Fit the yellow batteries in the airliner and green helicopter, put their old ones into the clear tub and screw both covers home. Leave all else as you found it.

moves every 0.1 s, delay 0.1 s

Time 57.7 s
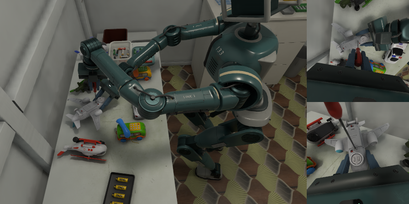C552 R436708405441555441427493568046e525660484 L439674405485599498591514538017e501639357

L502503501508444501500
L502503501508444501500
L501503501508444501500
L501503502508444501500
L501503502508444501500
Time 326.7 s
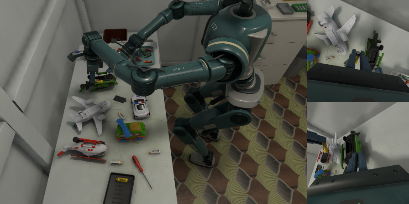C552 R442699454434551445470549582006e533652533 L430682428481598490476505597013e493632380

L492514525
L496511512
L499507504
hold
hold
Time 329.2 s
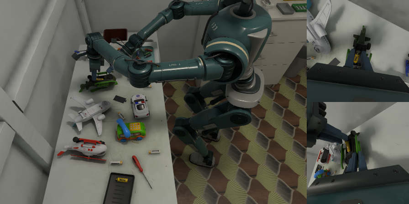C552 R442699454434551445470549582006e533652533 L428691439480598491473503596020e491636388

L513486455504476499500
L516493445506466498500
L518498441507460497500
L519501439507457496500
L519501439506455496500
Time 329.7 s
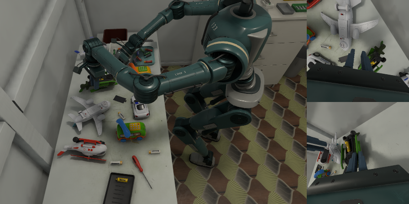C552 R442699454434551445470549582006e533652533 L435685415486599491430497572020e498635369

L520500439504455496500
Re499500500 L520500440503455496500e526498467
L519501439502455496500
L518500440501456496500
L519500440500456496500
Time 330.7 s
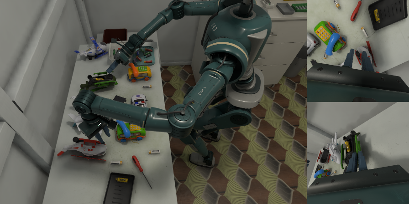C552 R442699454434551445470549582006e533652533 L458686344514599496448504415024e526637338

L516514450496468496500
L513525458496477497500
L508534471497488498503
L504537483499496500500
L502528492500500500495
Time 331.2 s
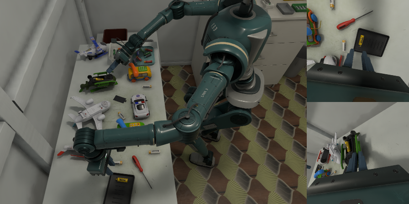C552 R442699454434551445470549582006e533652533 L466698322521598498492500400027e527639337

L501516497
L500507500
hold
hold
hold
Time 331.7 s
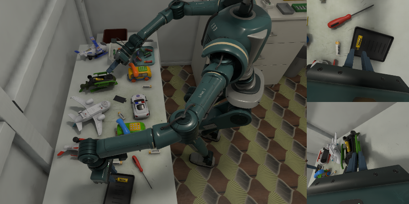C552 R442699454434551445470549582006e533652533 L466705321522598498492500400022e527640338

hold
L501505500500500501500
L502510500500501501500
L503515500
L502517501500502500500
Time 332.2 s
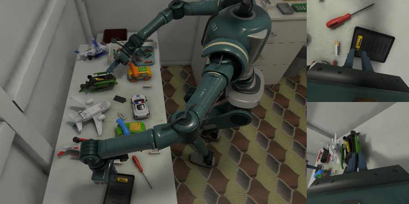C552 R442699454434551445470549582006e533652533 L467708321521598498491500400022e528640337

L501514501
L501509500
L500505500
L500502500
hold
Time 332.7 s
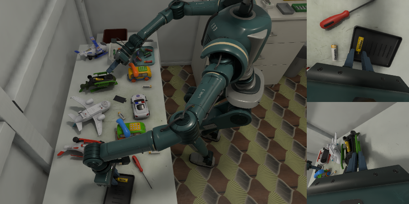C552 R442699454434551445470549582006e533652533 L467714321521598498489500401022e527641338

L500500500500500501492
L500500500
hold
L500500500500500500494
hold
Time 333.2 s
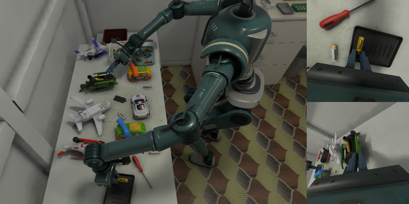C552 R442699454434551445470549582006e533652533 L467714321520598498489500401014e528641337

L500500500500500500495
hold
hold
hold
hold
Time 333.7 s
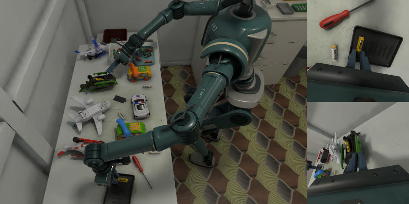C552 R442699454434551445470549582006e533652533 L467714321520598498489500401013e528641337

L500495500500503499500
L500488499500507499500
L500476499500511499500
L500465500500513500500
L500456503500510500500
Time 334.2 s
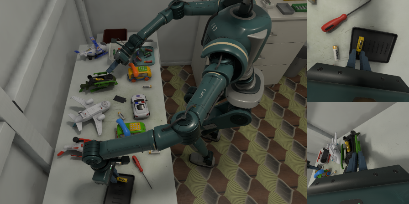C552 R442699454434551445470549582006e533652533 L467706321520598495477500403013e530639336

L499450507500506499500
L496455519501508499500
L493465533502512499500
Re500501500 L490479547505521498500e490494506
L488491557507530498500
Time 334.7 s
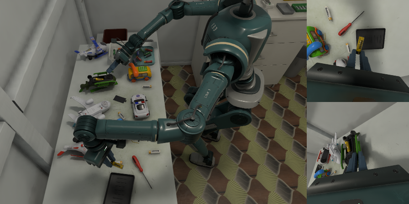C552 R442699454434551445470549582006e533652533 L465683331519598493457502410013e528636337

L487497561508535498500
L487500562509538498500
L487500562509538498500
L488500561509538499500
L487500562509538499500
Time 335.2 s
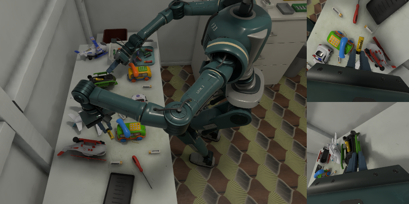C552 R442699454434551445470549582006e533652533 L458682362519598495413515453013e519636343

L487500562508538499500e474496527
L487500562508538499500
L487500561509538500500
L487500562509538500500
L487500561508538500500
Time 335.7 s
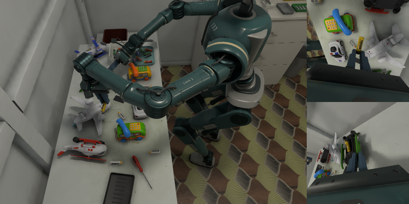C552 R442699454434551445470549582006e533652533 L450682399518598498408518535013e502635362

L487500561508538500500
L488500561508538500500
L488501561508536501500
L488504559507533501500
L489510550505525501500
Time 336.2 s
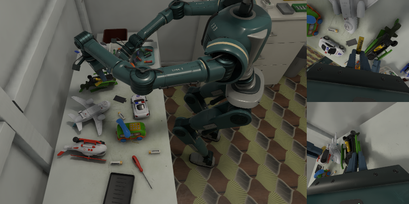C552 R442699454434551445470549582006e533652533 L442682434518598500454508589013e491635390

L491515538503516501500
L495516523502508501500
L498513510
L499506503
L499502500
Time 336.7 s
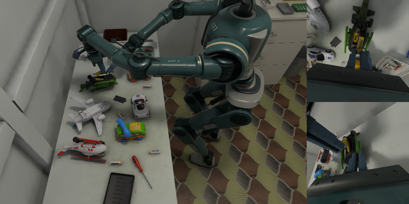C552 R442699454434551445470549582006e533652533 L439689449517599501475504597013e490638402

hold
L500500499
hold
L500502499
L500506499
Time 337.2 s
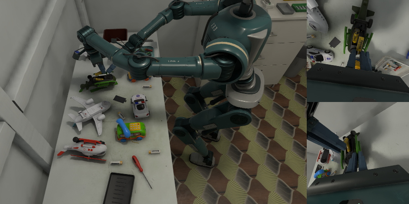C552 R442699454434551445470549582006e533652533 L439689449517599501474504597013e490638402

L500509499500499499500
L500511498
L499510499500500499500
L498509499
L497507499499500501500
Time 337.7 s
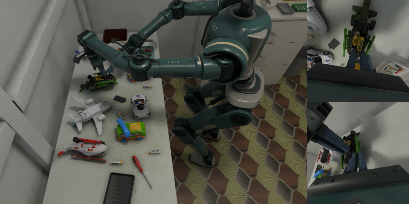C552 R442699454434551445470549582006e533652533 L439694448519598501474504596013e490641403

L497505499499500503500
L498502500500500503500
L498501499500500502515
L498501499500500501507
hold
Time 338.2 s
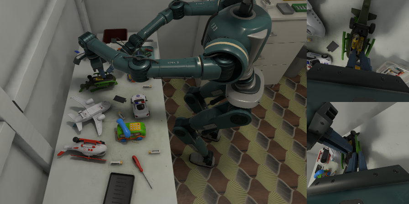C552 R442699454434551445470549582006e533652533 L437696447515599500473504596019e490641402

hold
hold
hold
L501493501
L502488501499500500492
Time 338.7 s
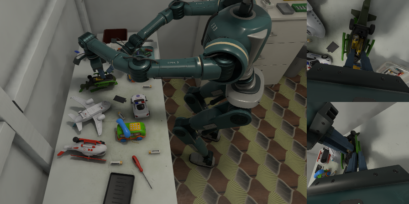C552 R442699454434551445470549582006e533652533 L437696447515599500473504596020e490641402

L502488501499501504500
L502492501498501507494
L502496501497501510495
L503499501497501512497
L503501501498501511497
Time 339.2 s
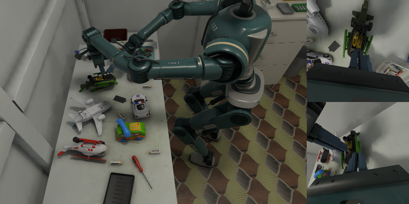C552 R442699454434551445470549582006e533652533 L439692448502600496474505597000e490638395

L502502500498501509500
L500504500498500506500
L497506499
L496506499
L496505499
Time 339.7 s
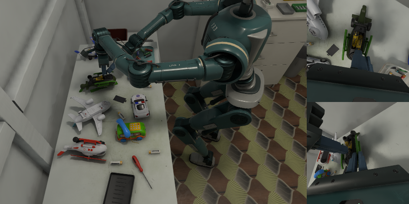C552 R442699454434551445470549582006e533652533 L438694448490599493474504597000e490639393

L497504499
L497505498
L496505498
L495503499
L495504499
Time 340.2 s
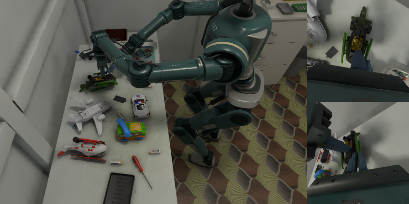C552 R442699454434551445470549582006e533652533 L437695447491599493474504597000e490639393

L495504498
L496499499501500499500
L497494500501500497500
L494489498501500494500
L491487495502500493500
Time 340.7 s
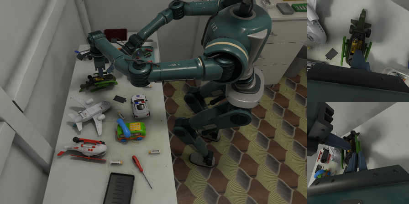C552 R442699454434551445470549582006e533652533 L435695447493600494474504597000e490640395

L488491492502500493500
L486496490502500493500
L485498490501499493500
L487499491501499494500
L493503494501500496500
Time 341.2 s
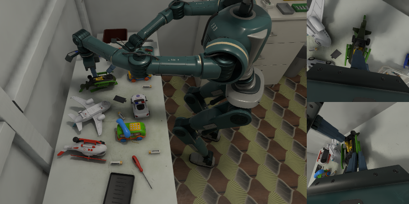C552 R442699454434551445470549582006e533652533 L427691442508600498474504597000e490637411

L499506497
L501506499
L502505500
L503505500
L503504500
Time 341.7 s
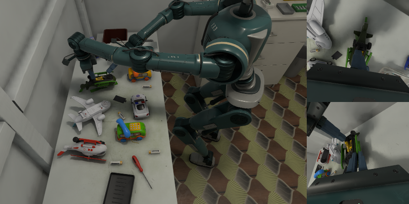C552 R442699454434551445470549582006e533652533 L427694441511599499475504597000e490639411

L504505501
L505506501
L504503500
L505504501
L504505502500500501500
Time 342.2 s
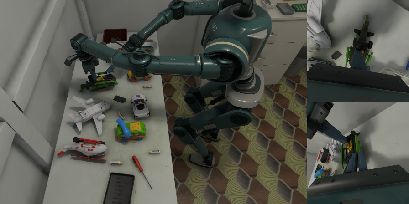C552 R442699454434551445470549582006e533652533 L429695441511599498475504597000e490640406

L503503502499500503500
L503500504498500506500
L505498507498500509500
L505499505499500508500
L505502503499500504500
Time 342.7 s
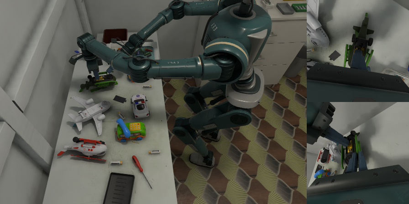C552 R442699454434551445470550582006e533652533 L431696444500600495474504597000e490640398

L503502502
hold
hold
L500501500
L500503499
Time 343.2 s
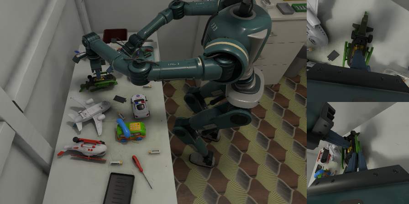C552 R442699454434551445470549582006e533652533 L432697444498600495474505596000e490640397

L500505499
L499506499501501501500
L499506500
L500500500500500500500
hold
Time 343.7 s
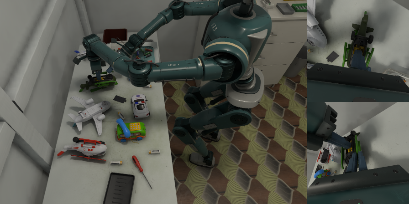C552 R442699454434551445470549582006e533652533 L432698444497600496475503597000e490641396

hold
hold
hold
hold
L501497500
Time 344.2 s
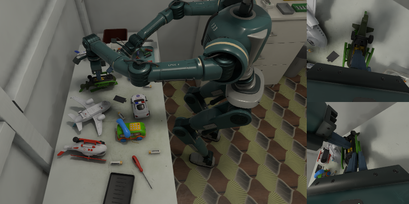C552 R442699454434551445470550582006e533652533 L432698444497600495475504597000e490641396

L501492501
L502487501
L503485502
L503486501
L502491501
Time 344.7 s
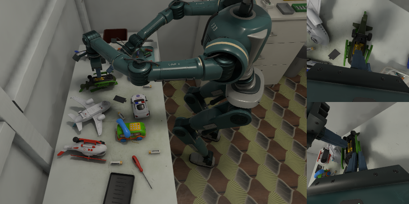C552 R442699454434551445470550582006e533652533 L433693445497600495475504597000e490639396

L501496500
hold
hold
hold
L504494497500501500500
